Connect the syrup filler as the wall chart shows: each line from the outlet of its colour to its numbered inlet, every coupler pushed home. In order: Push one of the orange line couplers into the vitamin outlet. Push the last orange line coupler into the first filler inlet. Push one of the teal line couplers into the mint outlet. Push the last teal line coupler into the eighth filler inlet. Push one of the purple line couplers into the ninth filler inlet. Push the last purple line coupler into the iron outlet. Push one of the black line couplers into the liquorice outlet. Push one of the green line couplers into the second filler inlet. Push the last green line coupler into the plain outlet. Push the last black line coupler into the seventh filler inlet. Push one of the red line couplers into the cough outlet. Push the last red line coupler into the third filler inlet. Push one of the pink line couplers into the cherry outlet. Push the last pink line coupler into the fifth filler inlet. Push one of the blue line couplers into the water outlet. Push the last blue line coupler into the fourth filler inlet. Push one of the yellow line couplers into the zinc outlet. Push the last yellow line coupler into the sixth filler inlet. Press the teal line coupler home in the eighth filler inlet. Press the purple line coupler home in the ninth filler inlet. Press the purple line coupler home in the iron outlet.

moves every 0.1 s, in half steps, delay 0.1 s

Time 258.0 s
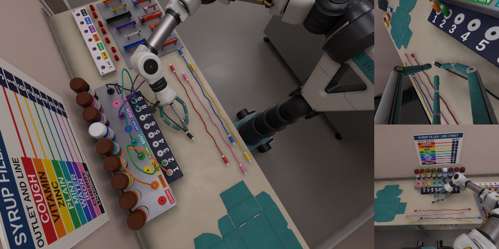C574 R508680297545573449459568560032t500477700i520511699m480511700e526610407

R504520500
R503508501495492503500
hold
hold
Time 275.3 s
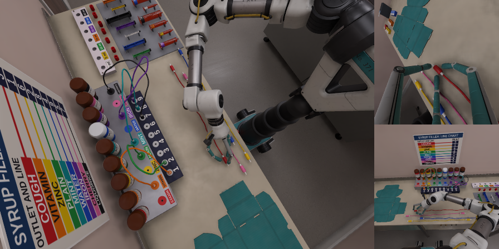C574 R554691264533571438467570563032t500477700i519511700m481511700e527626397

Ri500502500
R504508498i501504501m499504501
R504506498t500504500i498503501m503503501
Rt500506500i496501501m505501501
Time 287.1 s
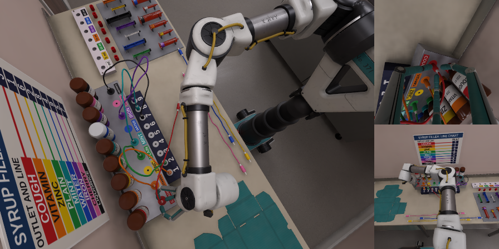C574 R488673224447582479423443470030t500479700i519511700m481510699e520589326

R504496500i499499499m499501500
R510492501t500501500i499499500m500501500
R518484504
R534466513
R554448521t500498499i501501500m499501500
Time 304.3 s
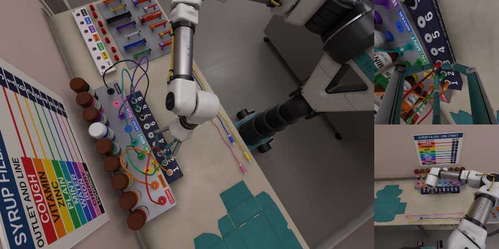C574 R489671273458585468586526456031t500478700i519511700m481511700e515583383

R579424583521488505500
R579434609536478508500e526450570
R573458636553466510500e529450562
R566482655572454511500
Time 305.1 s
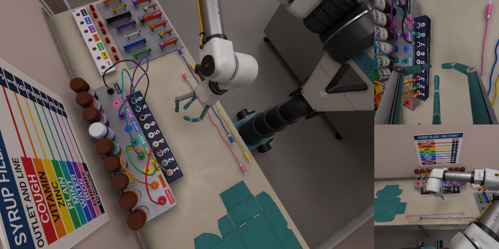C574 R507661311456590497590544503032t500477700i520511699m481511700e521571397

R537560673611428474500e493496483
R534572659606430465500e485512465
R527582631599438460500
R521584602586448458500
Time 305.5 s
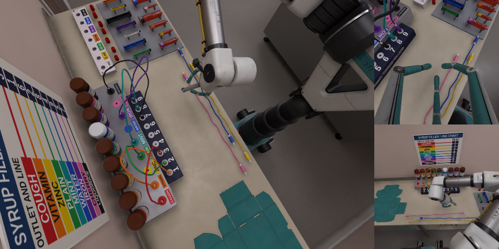C574 R513669341460586532581518556032t500477700i520511699m481511700e521570395

R514574563570460462500
R509560534554470469500
R507540512534480479500
R505522504518490488500
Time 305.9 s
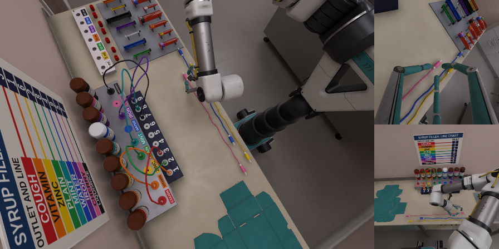C574 R516681356465575556564475573032t500477700i520511699m481511700e516576383

hold
hold
hold
hold
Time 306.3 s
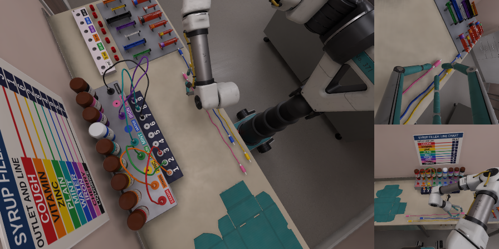C574 R516684357467572561559465573032t500477700i520511699m481511700e515578379

R498498505
R492502515501498502500
R486508528503498501500
R481516537
R481524537503500501500e507522537
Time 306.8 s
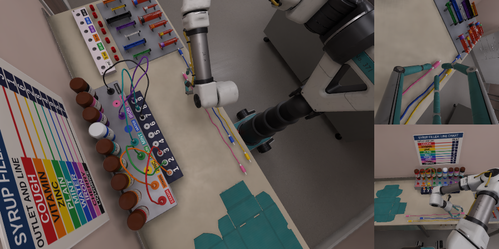C574 R515684358466572561558465573032t500477700i520511699m481511700e515578380

R485530531e505534538
R491534521501500502500e501534527
R497532511e500530513
R500526504
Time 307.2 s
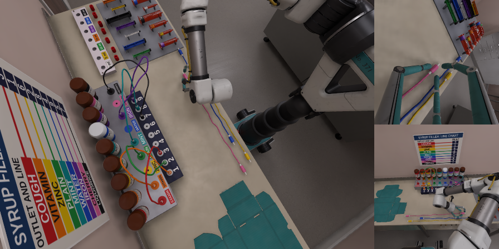C574 R511689364466571562559465573032t500477700i520511699m481511700e516583385

R502520499
Rt500499500
Rt500501500i498499500m502497500
Rt500503501i496498500m503496500
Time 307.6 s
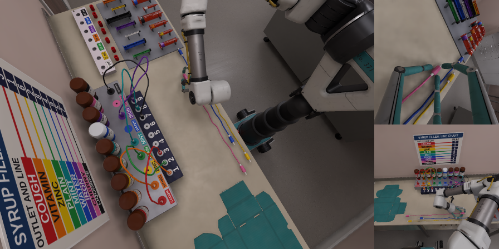C574 R511691364465570562559465573029t500481699i520511699m482513699e516584385

Ri496498500
Rt500501501i496498500m502496500
Rt500502501i496498500m502496500
Ri496498500
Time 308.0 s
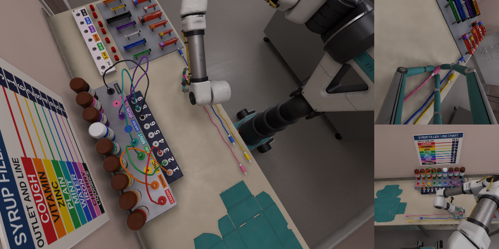C574 R511692364465571562559465573018t500487698i515508699m487510699e516584385

Rt500496501i496498500m498499500
Ri496498500
Ri496498500
R504504503t500501500i497498498m502496499
Rt500505499i492496497m507493498
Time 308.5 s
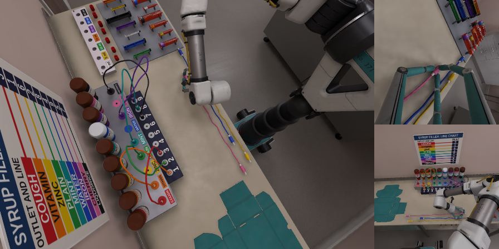C574 R511692364465570562559465573014t500488698i511506699m488509699e516584385

hold
Rt500505499i490495496m508493497
R504498500t500506499i488494496m509493497
R504492500t500507498i487493495m510492496
R505484497t500508497i486493495m512491495
R506472494t500510497i486493495m513491495
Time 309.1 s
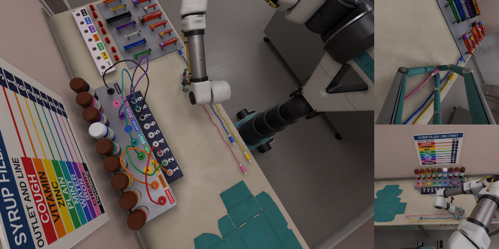C574 R511692364465571562559465573011t500488698i509505698m489509699e516584385

R509462491t500511496m515490494
R509454488t500507498i496497499m510492496
R508456489
R507462492m510491496
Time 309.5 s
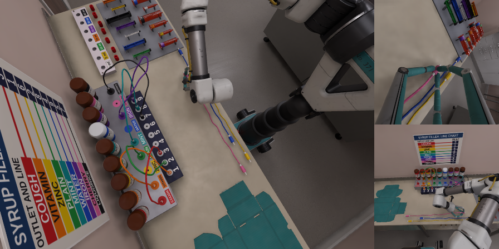C574 R512687363466571562558465573009t500488698i507503698m489509699e516582386

R506474494t500508497
hold
hold
Rm509490495
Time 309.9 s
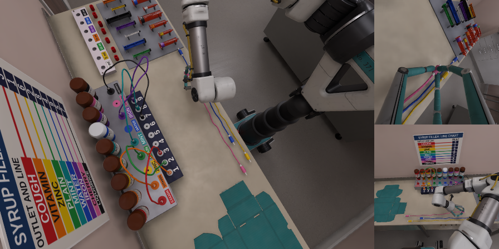C574 R512683362466571562558465573009t500488698i507503698m489509699e517580386

hold
hold
R500488500492504507500i497498498
R498474501482508512500
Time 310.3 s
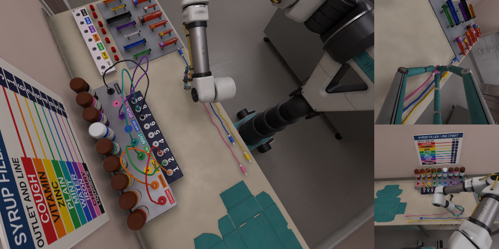C574 R513683362466571562559465573009t500488698i507503698m489508699e517580386

R487454505464518522500
R476440511445528529500
R458432516429540536500i497498500m509489496
R446434518412552539500
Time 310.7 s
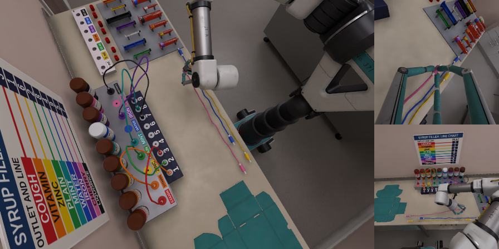C574 R510677362463578551569486571009t500488698i507503697m489508699e521577398

R434446520399562536500
R425464520392568531500t500510496i496497498m511488494
R419478523389572521500t500512496i494496498m513487493
R416488525389574512500t499513495i493495497m514486492
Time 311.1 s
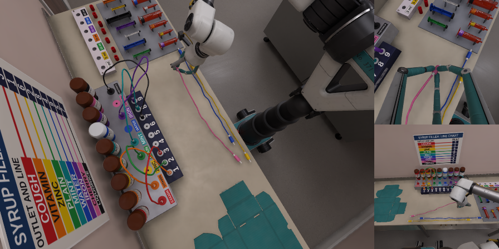C574 R497670363459590513588535533009t500488698i507503698m489508699e549586437

R418492524392570502500
R421494522399566493500
R431496519414554487500i494496498
R442496515429544486500
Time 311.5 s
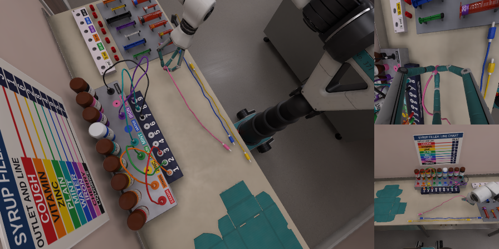C574 R485670364460589478591536479009t500489698i507503698m489508699e569598449

R461498512451530490500e539530513
R477498508469520494500t499508498i498499500m509488495e524522507
hold
R497496499t499509497
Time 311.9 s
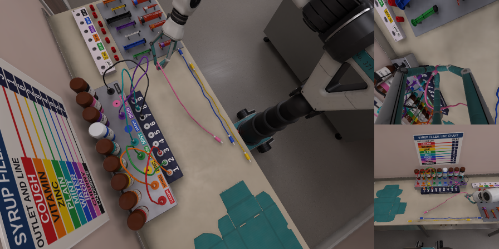C574 R480670365461585465589525461009t500488698i507503698m489508699e573600451

Rt499510496i498499499
R504496498498500501500
hold
hold
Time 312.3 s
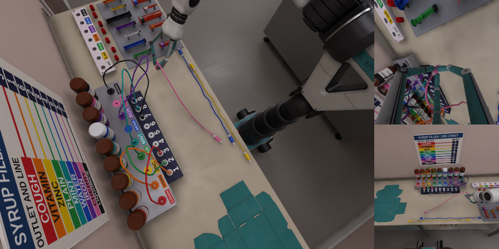C574 R479669365460584464588524459009t500488698i507503698m489508699e574601451

R504498498
hold
hold
hold
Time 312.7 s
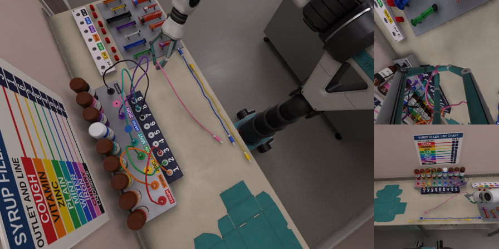C574 R479669365460584463588524459009t500488698i507503698m489508699e574601451

hold
hold
R490496490500498500500
R473496480502496499500
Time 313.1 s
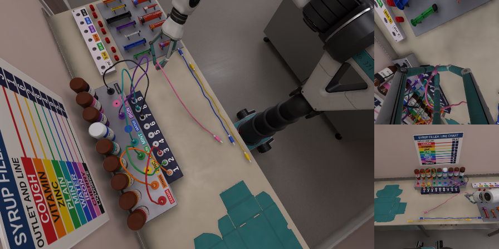C574 R479669365460584463588524459009t500488698i507503698m489508699e574601451

R449494464502492499500
R426494447502488499500
R404494427502486499500
R385494410502486499500
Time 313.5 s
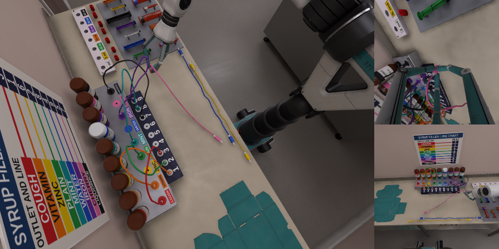C574 R469669358463585462591523465009t500488698i507503698m489508699e561594445

R382496400503490501500
R390496398501492502500t499510497i498498499m511488494
R407496403t500509497i489495495m513491495e400482406
R419496409t500511497i488494495m514490494
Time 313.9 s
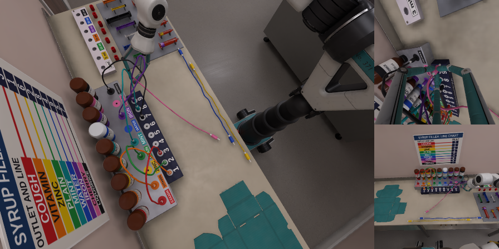C574 R452669343466585461592523470009t500488698i507503698m489508699e541585429

R429496415t500509497i490495496m512491495
R435498421t500507498i493497497m509492496
R444498430
R454500441m509492496
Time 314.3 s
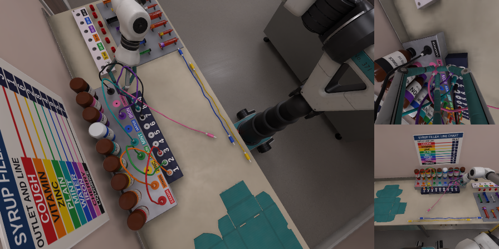C574 R441669330466585460593523470009t500489698i506503697m490509699e530585417

R468498458t500509497i491495496m511490495
R481496474t500510497i489494496m512489495
R493496488t500511497i487493495m514488494
hold
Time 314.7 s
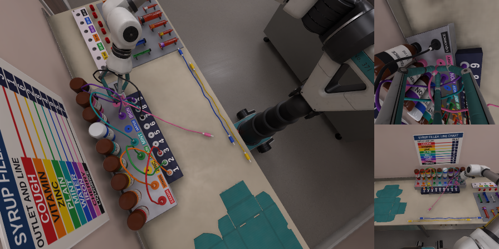C574 R436670325465585460592524470008t500489698i506502697m491509698e527585411

Rt500512496
Rm514488494
hold
hold
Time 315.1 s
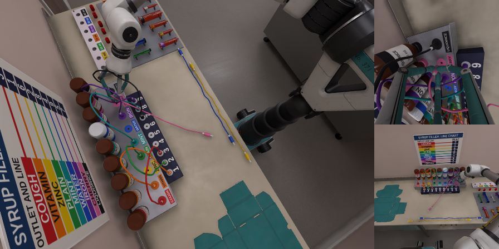C574 R436669325465585460592524470008t500489698i506502698m492509699e526585411

hold
R503500496502508492500
R502502495503516485500
R501504493505520479500
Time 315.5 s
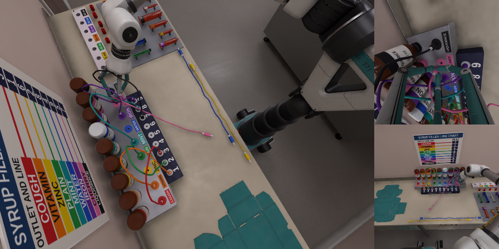C574 R436670325466586461592523469008t500489698i507502698m492510699e526585411

R501506493505522479500
R503508494
R503508496
R504512498
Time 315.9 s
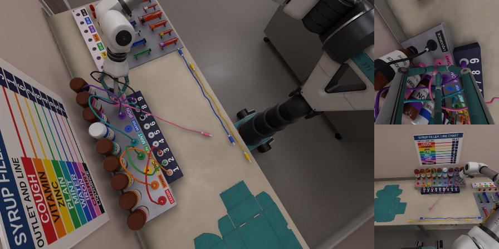C574 R436671324471589466590514460008t500489698i507502698m493510699e524584406

R504512498502502499500
hold
R504504498t500508498i491497497m507490496
Rt500510497i489496496m509489495
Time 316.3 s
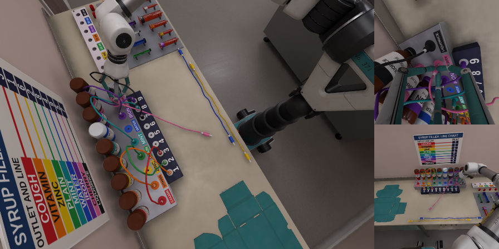C574 R436673324471590467590514459008t500488698i507502698m493510699e523584405

Rt500511496i488495495m511488494
Rt500513495i486494494m513488493
Rt500513496
R502502499t500515495i483492493m516486492
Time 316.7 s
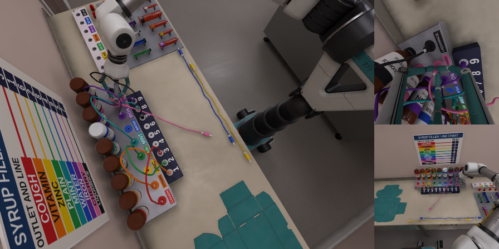C574 R436673324471590467590514459007t500489698i506502698m492509698e523584405

R502508499t500520492i478489489m522482488
R502514499i477489489m523482488
Rt500521492
Rt500520493m522482488
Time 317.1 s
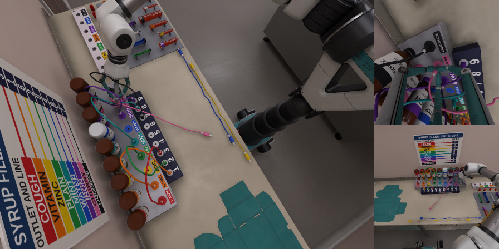C574 R436674324471590467590514459006t500489698i506502697m492510698e523585404

Rt500514495i485493493m516486492
R504502498501496502500t500502499i498500499m503493498
R500496496505488504500t500494501i508506502m494498501
R498488492508478507500t500494501i510507502m492499501
R497480490510472510500t500494501i510507502m492499501
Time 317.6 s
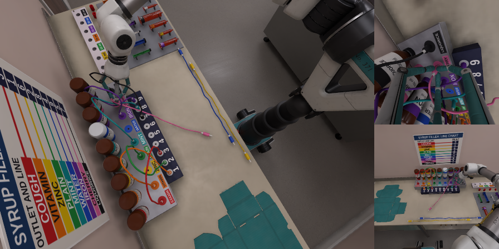C574 R436674324471590467591515462013t500485699i509505698m490509699e523585404

R495474487510472510500t500498501i504503501m493499501
R499478489507478510500i500500501m494499501
Rt500501500m494499501
Rm494500501
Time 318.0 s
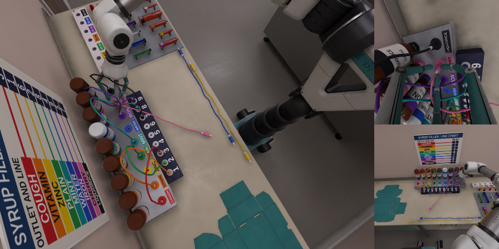C574 R435672323471590467595521475022t500482700i516509700m487509699e522584403

Rt500503500i497498500m499498501
Rt500505500i495497499m503498500
Ri495497499m504497500
Rt500505500i499500499m504497500
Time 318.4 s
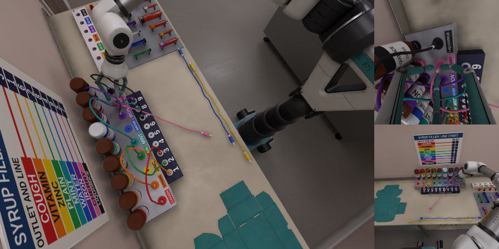C574 R435672323471590467595522477017t500485700i514507700m488507699e522584403

Rt500505500m499500500
Rt500505500
Rt500505500i499500500m498500500
Rt500504498i494497498m505496498
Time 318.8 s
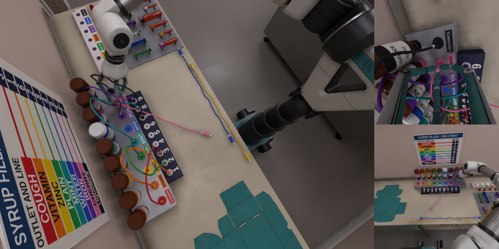C574 R435671323471590467595522477012t500491700i514508700m491507699e522584403

Rt500512495i483490494m515490494
Rt500519491i473485488m525484488
R504498498t500521491i471484487m526484487
R504504500
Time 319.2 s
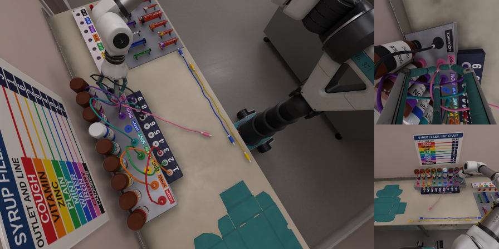C574 R435671323471590467595522477006t500494698i513507699m494504698e522584403

R505510502
R505518502t500519492
R505526502
R506530503
